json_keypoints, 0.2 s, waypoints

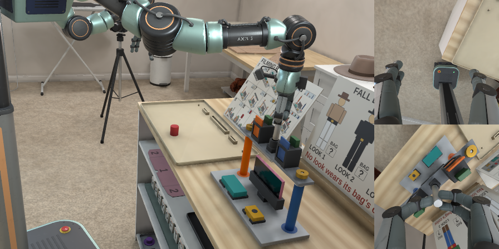R 450 -701 260, 6 6 -100, 85 52 8, 7, tips 0 -13 130, 12 11 130, -12 11 130. L 565 181 217, 0 0 -100, 0 -100 0, 126, tips 0 75 145, 12 -74 147, -12 -74 147. Base. Camera -321 -1269 643, 57 71 -41, 80 -60 8
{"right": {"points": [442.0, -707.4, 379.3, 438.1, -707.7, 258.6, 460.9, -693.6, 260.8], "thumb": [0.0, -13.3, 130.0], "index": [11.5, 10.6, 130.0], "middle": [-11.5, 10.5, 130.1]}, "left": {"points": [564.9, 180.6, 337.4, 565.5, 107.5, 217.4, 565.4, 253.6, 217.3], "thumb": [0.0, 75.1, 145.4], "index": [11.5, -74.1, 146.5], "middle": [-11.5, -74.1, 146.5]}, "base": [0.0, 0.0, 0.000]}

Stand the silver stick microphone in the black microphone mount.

{"right": {"points": [442.1, -707.8, 377.6, 441.5, -705.8, 257.2, 458.5, -695.4, 259.0], "thumb": [0.0, -8.0, 127.8], "index": [11.5, 5.1, 127.0], "middle": [-11.5, 4.0, 126.3]}, "left": {"points": [565.2, 181.0, 337.1, 565.9, 107.8, 217.2, 565.8, 253.9, 217.0]}, "base": [-0.1, 0.0, 0.000]}
